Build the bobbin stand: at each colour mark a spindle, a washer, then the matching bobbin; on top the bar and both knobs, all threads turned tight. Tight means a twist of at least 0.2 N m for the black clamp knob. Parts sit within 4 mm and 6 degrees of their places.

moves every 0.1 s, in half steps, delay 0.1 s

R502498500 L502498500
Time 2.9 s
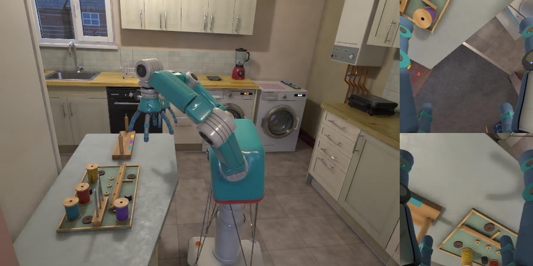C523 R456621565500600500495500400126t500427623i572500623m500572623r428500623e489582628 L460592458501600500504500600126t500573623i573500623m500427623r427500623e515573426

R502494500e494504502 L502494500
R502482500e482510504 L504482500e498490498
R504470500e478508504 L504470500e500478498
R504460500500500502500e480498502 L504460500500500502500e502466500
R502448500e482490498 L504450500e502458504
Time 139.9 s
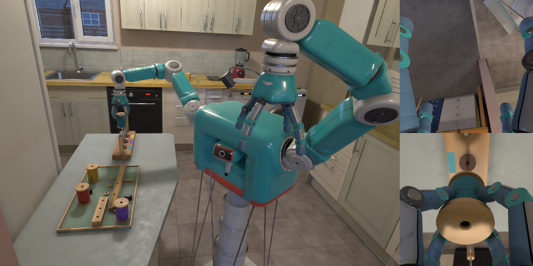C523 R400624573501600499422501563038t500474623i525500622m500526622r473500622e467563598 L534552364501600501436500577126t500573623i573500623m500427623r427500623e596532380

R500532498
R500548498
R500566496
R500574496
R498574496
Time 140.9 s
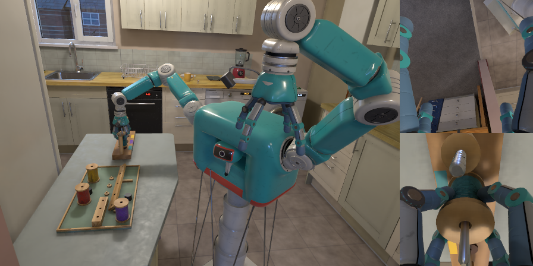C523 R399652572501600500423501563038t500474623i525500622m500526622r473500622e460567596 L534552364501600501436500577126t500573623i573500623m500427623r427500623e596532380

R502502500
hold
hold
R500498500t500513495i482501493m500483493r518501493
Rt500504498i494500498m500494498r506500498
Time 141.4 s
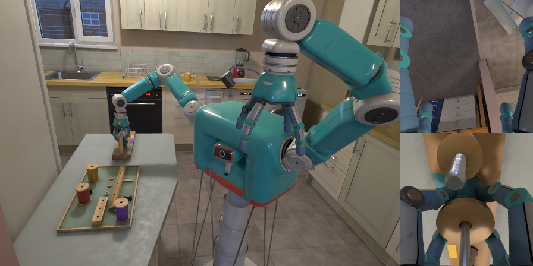C523 R399654572501600500423501563038t500474623i525500622m500526622r473500622e459568596 L534552364501600501436500577126t500573623i573500623m500427623r427500623e596532380

R502496500t500499500i501500500m500501500r499500500
R502494500t500498500i502500500m500502500r498500500
Rt500497500i503500500m500503500r497500500
R500496500t500496500i504500500m500504500r496500500
Rt500488500i512500500m500512500r488500500
Rt500487500i514500500m500513500r488500500
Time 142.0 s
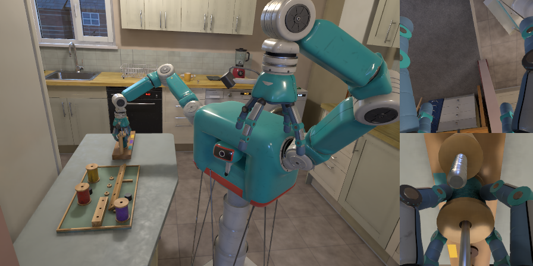C523 R399653572501600500423501563046t500470623i529500623m500530622r470500623e460568596 L534552364501600501436500577126t500573623i573500623m500427623r427500623e596532380

hold
Ri506500500m500505500
R500496500
R500480500m500501501r499500501
R502462500500498500500
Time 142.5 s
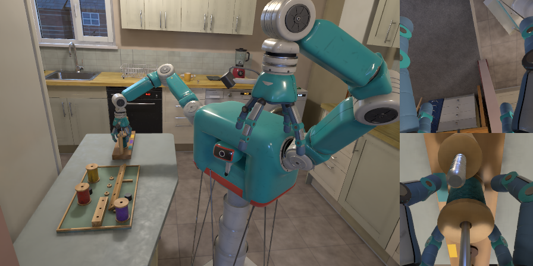C523 R399653572501600500423501563071t500458623i542500623m500542622r458500623e460568596 L534552364501600501436500577126t500573623i573500623m500427623r427500623e596532380

R504442498500494500500
R503428490500490500500
R509424465500484500500e517496507
R517430436500478500500
R519444418500474500500
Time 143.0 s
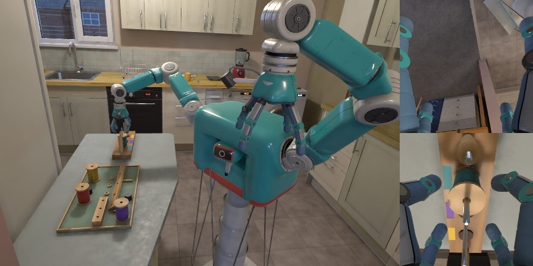C523 R400638568501600499418501557072t500457623i542500623m500543623r458500623e464565597 L534552364501600501436500577126t500573623i573500623m500427623r427500623e596532380

R522460406500474500500
R524474400500476500500
R524484400500476500500
R525490397498474500500
R525494397498474500500
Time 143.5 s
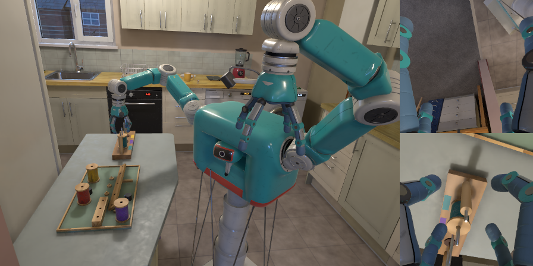C523 R407628543500600500406500535072t500457623i542500623m500543623r458500623e457568594 L534552364501600501436500577126t500573623i573500623m500427623r427500623e596533380

R525498397500474500500
R523502398498476500500
R523506398498476500500
R525508397500474500500e432534433
R525508397500474500500
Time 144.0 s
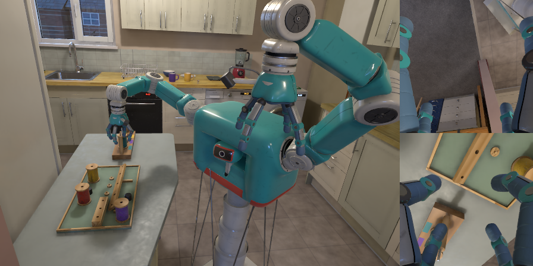C523 R414628514500600500401500512072t500457623i542500623m500543623r458500623e440578583 L534552364501600501436500577126t500573623i573500623m500427623r427500623e596533380

R526510399498476500500
R526514399498476500500
R524516400500474500500
R523518398500474500500
R526518399498476500500
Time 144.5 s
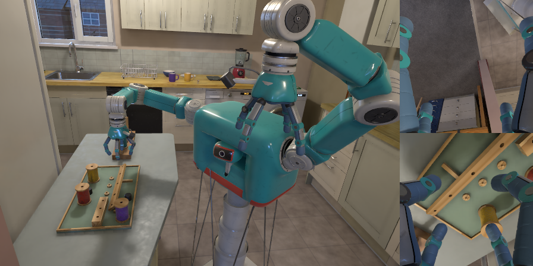C523 R422632486500600500401500487072t500457623i542500623m500543623r458500623e425587558 L534552364501600501436500577126t500573623i573500623m500427623r427500623e596532380

R526518401498476500500
R524522402500474500500e488518401
R524524402500474500500
R526528401498474500500
R522530410498476500500
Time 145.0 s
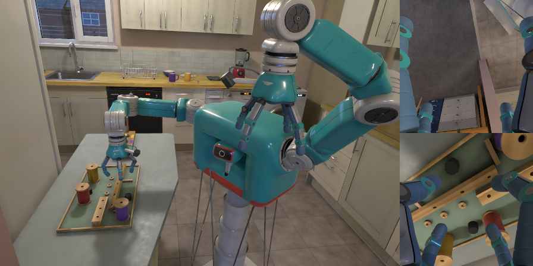C523 R429638458500600501407500464072t500457623i542500623m500543623r458500623e421593530 L534552364501600501436500577126t500573623i573500623m500427623r427500623e596532380

R519530420498480500500
R515528441500484502500
R511524465500488502500
R505514486498494500500
R502504498
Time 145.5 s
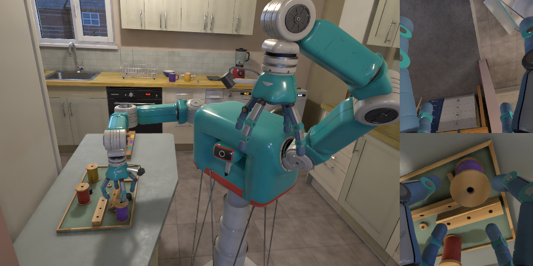C523 R434647439499600501415500448072t500457623i542500623m500543623r458500623e424598511 L534552364501600501436500577126t500573623i573500623m500427623r427500623e596532380

hold
hold
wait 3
R502496504
hold
hold
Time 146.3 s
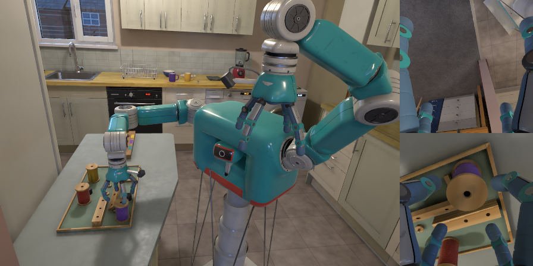C523 R434648439500600500415500447072t500457623i542500623m500543623r458500623e424599511 L534552364501600501436500577126t500573623i573500623m500427623r427500623e596532380

hold
R502512498
R504528498
R504538498
R502540500
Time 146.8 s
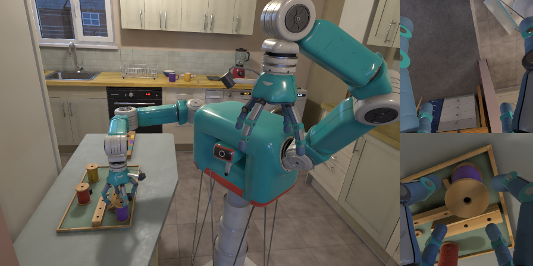C523 R435652439500600500415500447072t500457623i542500623m500543623r458500623e424601511 L534552364501600501436500577126t500573623i573500623m500427623r427500623e596532380

R500536502
R500526502
R502512500
hold
hold
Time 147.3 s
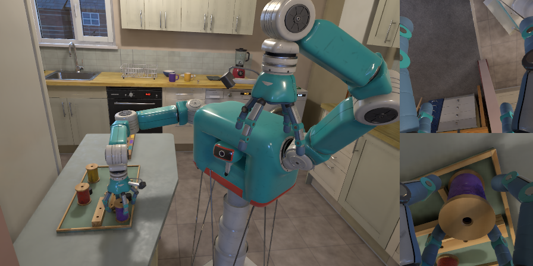C523 R435659439500600500415500447072t500457623i542500623m500543623r458500623e425605511 L534552364501600501436500577126t500573623i573500623m500427623r427500623e596532380

hold
Rt500508501i492500501m500491500r509500500
Rt500512501i488500501m500488500r512500500
Rt500512500i488500500m500488500r512500500
Rt500506499i494500499m500494499r506500499
Rt500506498i491500497m500491497r510500497
Rt500503500i496500500m500496500r504500500
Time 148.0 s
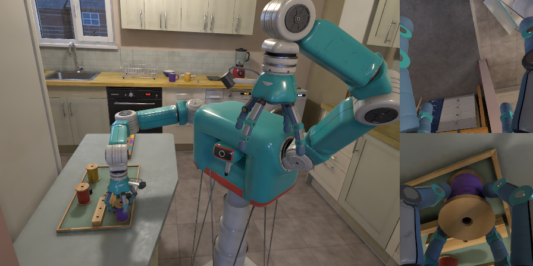C523 R435659439500600500415500447048t500470623i531500623m500531623r469500623e425605511 L534552364501600501436500577126t500573623i573500623m500427623r427500623e596532380

Rt500503499i495500499m500495499r505500499
Rt500509497i487500495m500487495r513500495
Rt500515494i478500490m500478490r522500490
Rt500515494i478500490r522500490
R500488502
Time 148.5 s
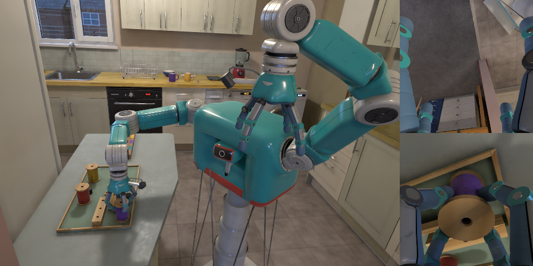C523 R435659439500600500415500447039t500474622i526500622m500526622r474500622e425605511 L534552364501600501436500577126t500573623i573500623m500427623r427500623e596532380

R500470502500498500500
R497450514
R493436537500498500500e489462533
R485434561500496500500e485458559
R479438580500496500500
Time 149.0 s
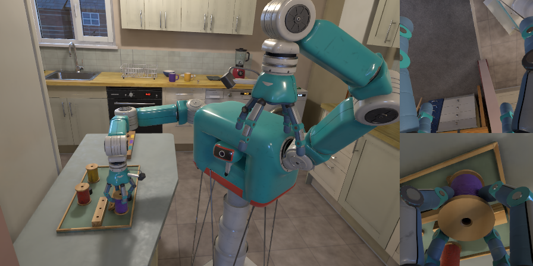C523 R434650442500600500416500446038t500474622i526500622m500526621r474500622e423600515 L534552364501600501436500577126t500573623i573500623m500427623r427500623e596532380

R478446592502496500500
R476450598502496500500
R474456601502494500500
R474460601500494500500
R475462603500496500500
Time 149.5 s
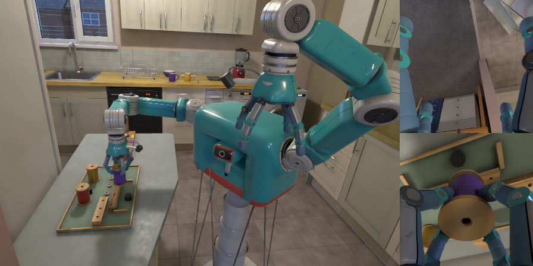C523 R426636467500600500418500442038t500474622i526500622m500526621r474500622e421591539 L534552364501600501436500577126t500573623i573500623m500427623r427500623e596532380

R475464603502496500500
R475466605502496500500
R473466603502496500500
R473468603502494500500
R473470605
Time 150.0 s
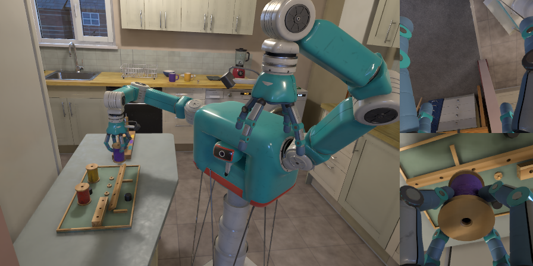C523 R418627495500600500421500439038t500474622i526500622m500526621r474500622e428584566 L534552364501600501436500577126t500573623i573500623m500427623r427500623e596532380

R475472605500496502500
R473472605500494502500
R473474605502494500500
R473474605
R473476607502496500500
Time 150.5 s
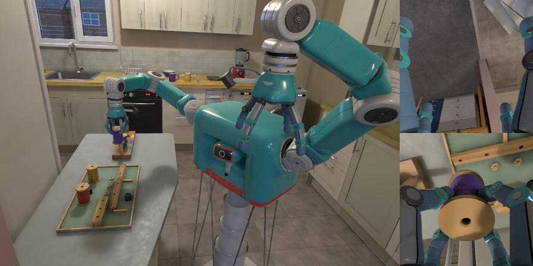C523 R410620523500600500424500435038t500474622i526500622m500526621r474500622e445574586 L534552364501600501436500577126t500573623i573500623m500427623r427500623e596532380

R473478605502494500500
R473478607
R473480607500496500500e542484521
R473482607500494500500
R473484605502494500500
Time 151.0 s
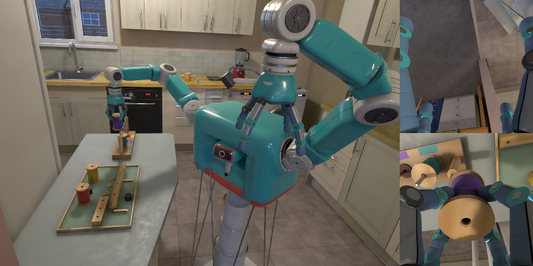C523 R401615553500600500426500433038t500474622i526500622m500526621r474500622e459566595 L534552364501600501436500577126t500573623i573500623m500427623r427500623e596532380

R473488603502496500500
R474492597502496500500
R481500582502496500500
R487508557
R493508531500498502500
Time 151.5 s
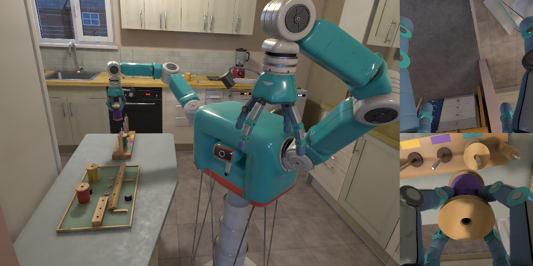C523 R393613579500600500429501429038t500474622i526500622m500526621r474500622e463565597 L534552364501600501436500577126t500573623i573500623m500427623r427500623e596532380

R497504510
hold
hold
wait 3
R500498498
hold
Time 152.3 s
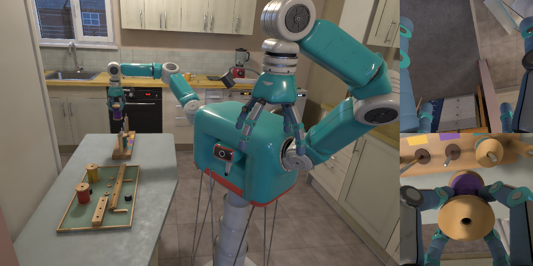C523 R392614583500600500430500429038t500474622i526500622m500526621r474500622e463565597 L534552364501600501436500577126t500573623i573500623m500427623r427500623e596532380

R502498500
hold
R502500504
R509506513500500498500
R516514527
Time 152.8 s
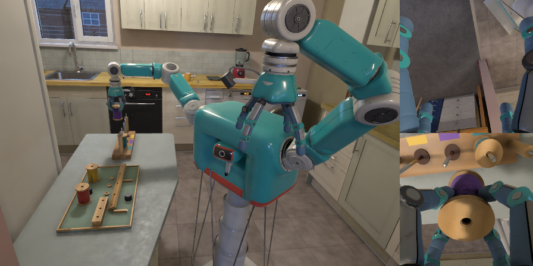C523 R392615583500600500430500429038t500474622i526500622m500526621r474500622e463565597 L534552364501600501436500577126t500573623i573500623m500427623r427500623e596532380

R521520534
R525522538
R518522529500500498500
R511520517
R505520508
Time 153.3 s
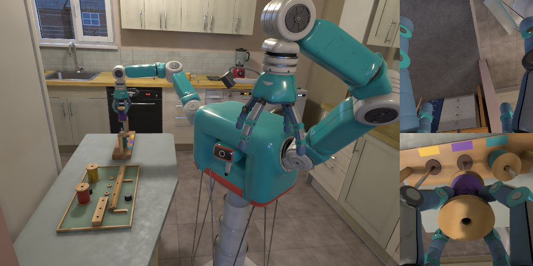C523 R397620591501600500430501429038t500474622i526500622m500526621r474500622e468563598 L534552364501600501436500577126t500573623i573500623m500427623r427500623e596532380

R502522502
R500526500
R500532502
R500550502
R500566500
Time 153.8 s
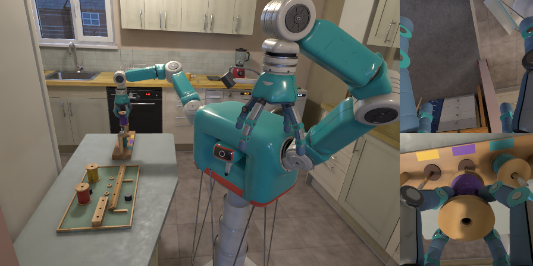C523 R397628592501600500430501429038t500474622i526500622m500526621r474500622e468564599 L534552364501600501436500577126t500573623i573500623m500427623r427500623e596532380

R500574502498500500500
R500574502
R500560502
R500546502
R502534500
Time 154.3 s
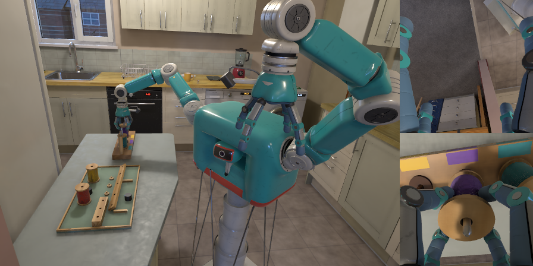C523 R397647592501600500430500429038t500474622i526500622m500526621r474500622e464567598 L534552364501600501436500577126t500573623i573500623m500427623r427500623e596532380

R502524500
R502512500
hold
hold
R502498500t500507497i489500496m500490496r511500496
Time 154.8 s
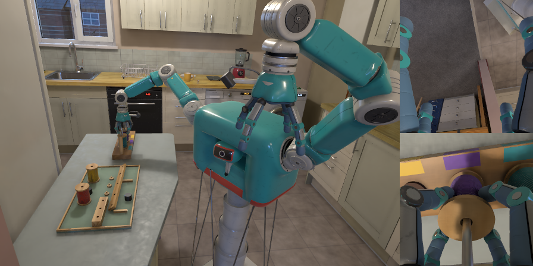C523 R397653592501600500429500429038t500474622i526500622m500526621r474500622e462568597 L534552364501600501436500577126t500573623i573500623m500427623r427500623e596532380

Rt500499500i499500500m500499500r501500500
R502496500t500499500i501500500m500501500r499500500
Rt500498500i502500500m500502500r498500500
R500496502t500497500i503500500m500503500r497500500
Rt500492500i508500500m500508500r492500500
R500496500t500487501i513500501m500513501r486500501
Rm500512501r488500501
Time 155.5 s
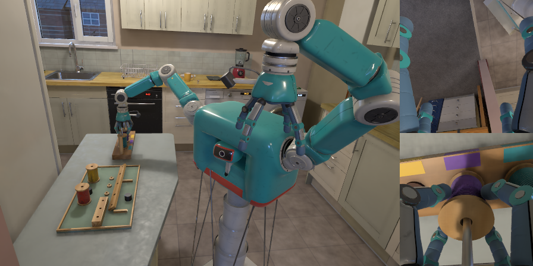C523 R397653592501600500430501429048t500469622i531500622m500530622r469500622e462568597 L534552364501600501436500577126t500573623i573500623m500427623r427500623e596532380

Ri508500501
Ri504500500
R502496500t500499500
R502482500t500499500
R500464502
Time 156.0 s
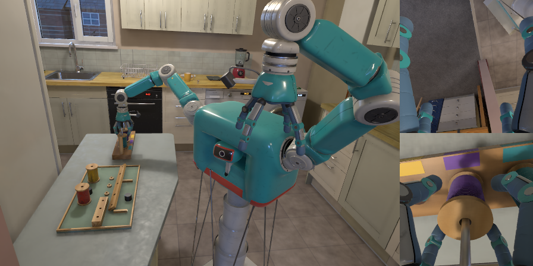C523 R397652592501600500430501429070t500458623i542500623m500542623r458500623e462568597 L534552364501600501436500577126t500573623i573500623m500427623r427500623e596532380

R500444500
R499430494
R496424472
R492424451e504500502
R488438429500498500500
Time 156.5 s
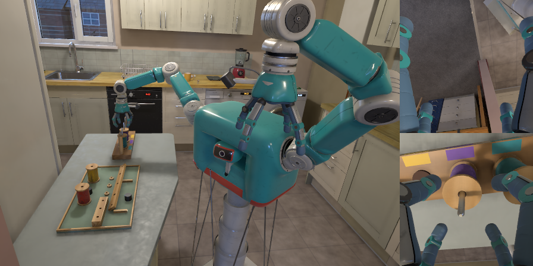C523 R396637589501600499430500429071t500458623i542500623m500542623r458500623e466565598 L534552364501600501436500577126t500573623i573500623m500427623r427500623e596532380

R486456411
R486476403
R484486401
R484496401
R486504401
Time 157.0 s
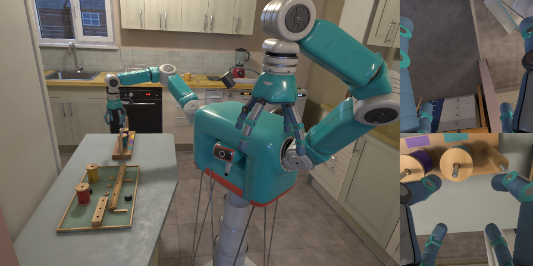C523 R393627565501600500430501428071t500458623i542500623m500542623r458500623e459568595 L534552364501600501436500577126t500573623i573500623m500427623r427500623e596532380

R486510401500498502500
R486514401
R486518401
R486520403498500500500
R486524403
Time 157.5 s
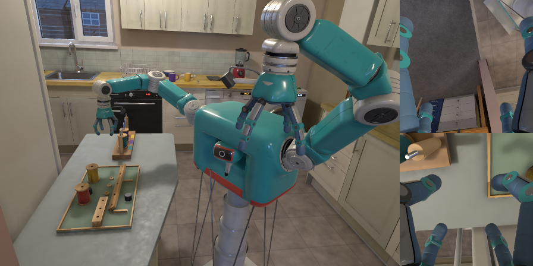C523 R390630538501600501431501428071t500458623i542500623m500542623r458500623e444576586 L534552364501600501436500577126t500573623i573500623m500427623r427500623e596532380

R486528403e447526440
R486532405e453528440
R486534409e457532437
R489540417498498500500
R490538427
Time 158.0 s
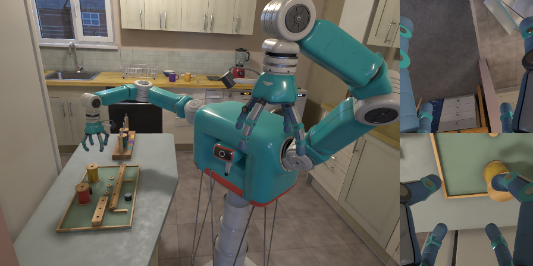C523 R386639511501600500431501427071t500458623i542500623m500542623r458500623e430585569 L534552364501600501436500577126t500573623i573500623m500427623r427500623e596532380

R494534448
R495528470
R499516490
hold
hold
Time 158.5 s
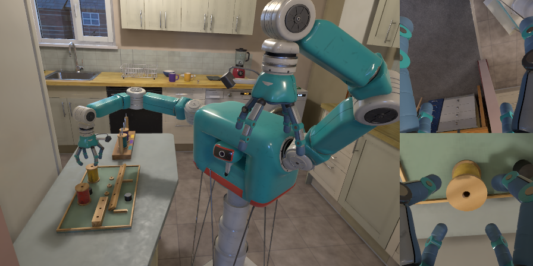C523 R385647498501600500432500427071t500458623i542500623m500542623r458500623e425591559 L534552364501600501436500577126t500573623i573500623m500427623r427500623e596532380

hold
R500498500
R500504500
R502518500
R502532500500500502500
R502540500
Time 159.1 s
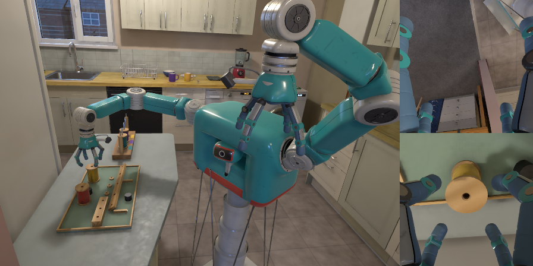C523 R385649498500600500432500427071t500458623i542500623m500542623r458500623e425592559 L534552364501600501436500577126t500573623i573500623m500427623r427500623e596532380

R502540502
R502532502
R502520502
hold
hold
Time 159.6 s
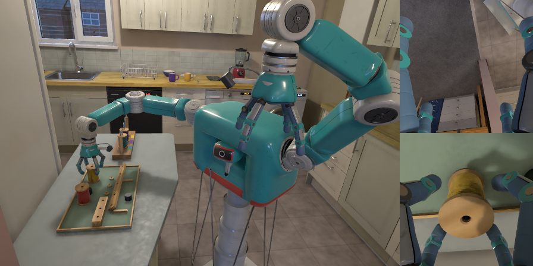C523 R385659498500600500432500427071t500458623i542500623m500542623r458500623e424596559 L534552364501600501436500577126t500573623i573500623m500427623r427500623e596532380

hold
R500498500
Rt500503500i497500500m500497500r503500500
Rt500512500i488500500m500488500r512500500
Rt500512500i488500500r512500500
Rt500512500i488500500m500488500r512500500
Rt500503499i496500499m500497499r504500499
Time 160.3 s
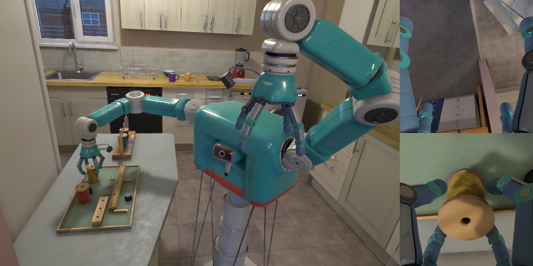C523 R385659498500600500432500427054t500467623i534500623m500534623r466500623e424596559 L534552364501600501436500577126t500573623i573500623m500427623r427500623e596532380

Rt500508498i489500497m500489497r512500497
Rt500501500i498500500m500498500r502500500
Rt500507499i491500498m500492498r509500498
Rt500512495i483500493m500484494r517500493
Rt500517493i477500489m500477490r523500489
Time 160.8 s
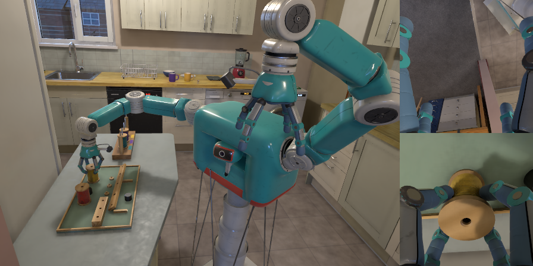C523 R385659498500600500432500427040t500474623i527500623m500527622r474500623e424596559 L534552364501600501436500577126t500573623i573500623m500427623r427500623e596532380

R502494502
R502480502i478500490
R500462502t500515493
R501446516
R503432534
R505428558
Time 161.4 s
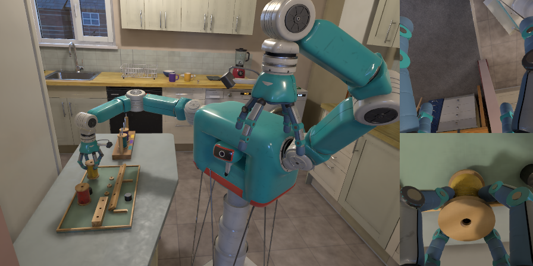C523 R385653499499600500432499427038t500475622i526500622m500526622r475500622e425593560 L534552364501600501436500577126t500573623i573500623m500427623r427500623e596532380

R506430576502498500500
R507436586
R508444592
R508448596
R508452598
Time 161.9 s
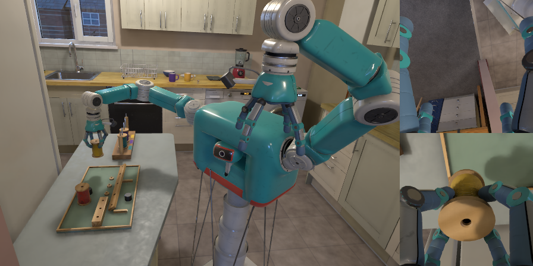C523 R386635520500600500432500426038t500475622i526500622m500526622r475500622e433583575 L534552364501600501436500577126t500573623i573500623m500427623r427500623e596532380

R508456598
R508458598
R508460600
R508462600502498500500
R509464602
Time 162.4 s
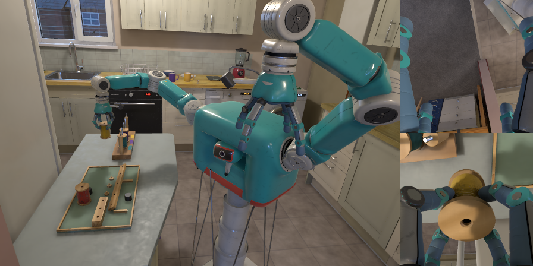C523 R387624547500600500432499426038t500475622i526500622m500526622r475500622e447574589 L534552364501600501436500577126t500573623i573500623m500427623r427500623e596532380

R509466602
R507468604
R507472602
R509474604502500498500
R509478604e517498511
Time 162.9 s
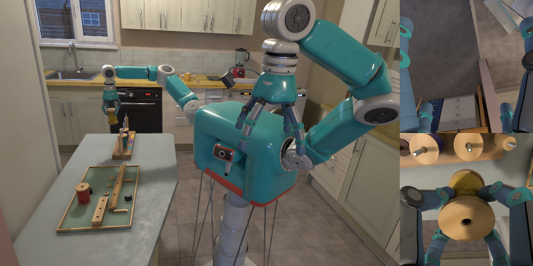C523 R388616575500600500433500426038t500475622i526500622m500526622r475500622e458568595 L534552364501600501436500577126t500573623i573500623m500427623r427500623e596532380

R508484598
R506490590
R506500568
R504510542
R502508520
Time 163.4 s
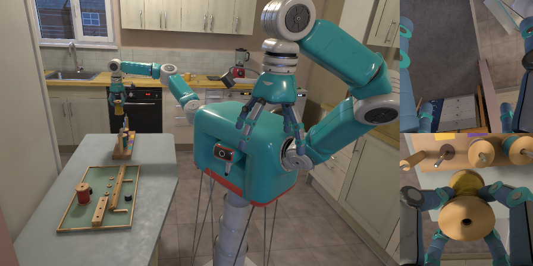C523 R389613600500600500433500426038t500475622i526500622m500526622r475500622e461567597 L534552364501600501436500577126t500573623i573500623m500427623r427500623e596532380

R501502506
hold
hold
R507506513
R512516529498498502500
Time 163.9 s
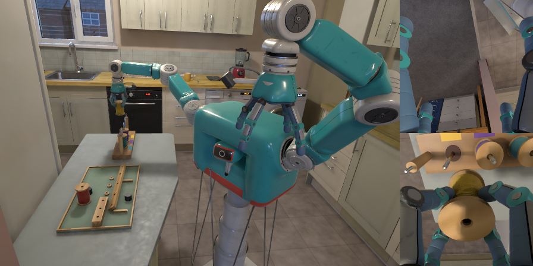C523 R389615603500600501433501426038t500475622i526500622m500526622r475500622e461567597 L534552364501600501436500577126t500573623i573500623m500427623r427500623e596532380

R517520539
R519522541498500502500
R514522529
R507520515
R503520508
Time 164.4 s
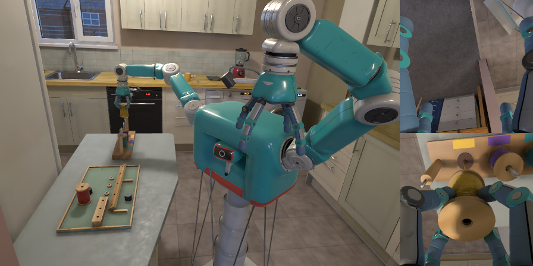C523 R393621612499600499433498425038t500475622i526500622m500526622r475500622e465566598 L534552364501600501436500577126t500573623i573500623m500427623r427500623e596532380

R502522504
R502526500
R502534498
R500550498
R500566500
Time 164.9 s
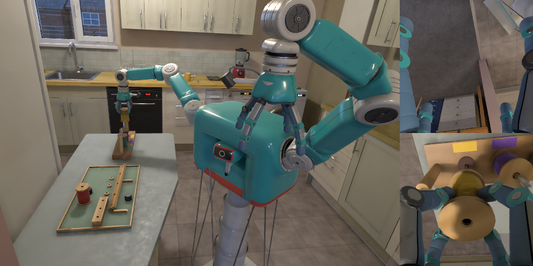C523 R393630612499600499433499425038t500475622i526500622m500526622r475500622e465567599 L534552364501600501436500577126t500573623i573500623m500427623r427500623e596532380

R502574500
R502574498
R502560498
R502544500
R502532500
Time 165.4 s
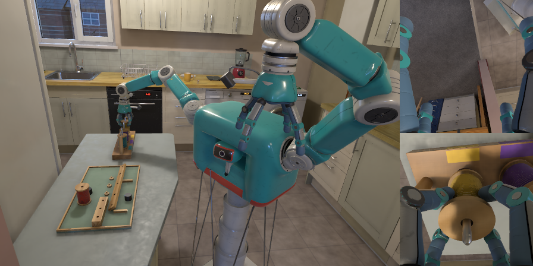C523 R393649612499600500433499426038t500475622i526500622m500526622r475500622e461570598 L534552364501600501436500577126t500573623i573500623m500427623r427500623e596532380

R502524500
R500512500
hold
hold
hold
Rt500508497i489500496m500489496r511500496
